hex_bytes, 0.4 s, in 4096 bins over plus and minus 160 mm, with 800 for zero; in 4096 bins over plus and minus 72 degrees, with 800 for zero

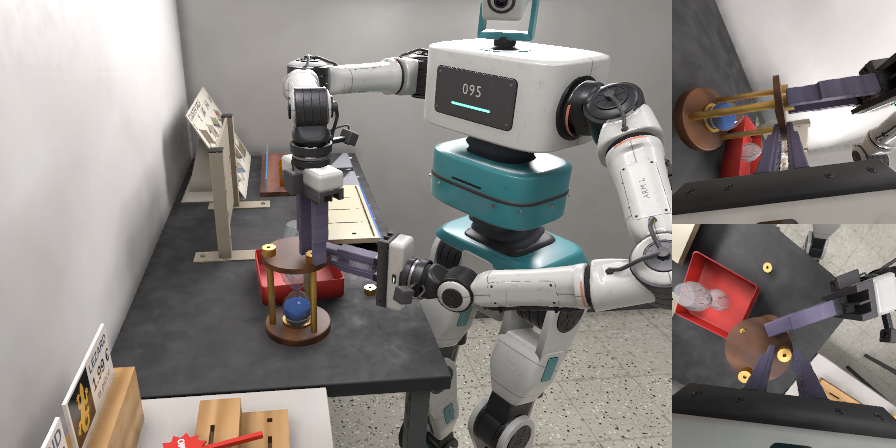R -40 460 879, 0 100 0, 54 0 -84, 35. L -19 484 924, -87 0 50, 0 -100 0, 10. Base. Camera 645, 0 42 91, 100 0 0

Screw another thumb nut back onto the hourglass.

7FF7FF8007F88042F7BA2800800800800800800FD1800800800
